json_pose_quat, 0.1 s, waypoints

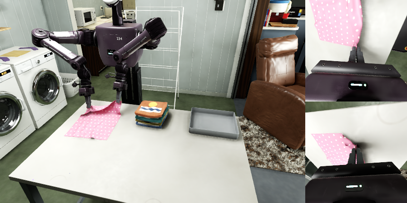R 403 -115 851, 35 16 -92, -94 0 -35, 3. L 362 73 888, 36 -8 -93, -93 0 -36, 2. Base. Camera 1370 522 1513, -84 -19 -51, -21 98 -1
{"right": {"position": [0.403, -0.115, 0.851], "rotation": [0.183, -0.702, 0.685, -0.070], "gripper": 0.003}, "left": {"position": [0.362, 0.073, 0.888], "rotation": [0.102, -0.690, 0.699, -0.157], "gripper": 0.002}, "base": [0.000, 0.000, 0.000]}

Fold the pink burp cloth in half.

{"right": {"position": [0.380, -0.115, 0.830], "rotation": [0.184, -0.704, 0.682, -0.069], "gripper": 0.004}, "left": {"position": [0.333, 0.073, 0.857], "rotation": [0.115, -0.688, 0.701, -0.152], "gripper": 0.004}, "base": [0.000, 0.001, 0.000]}
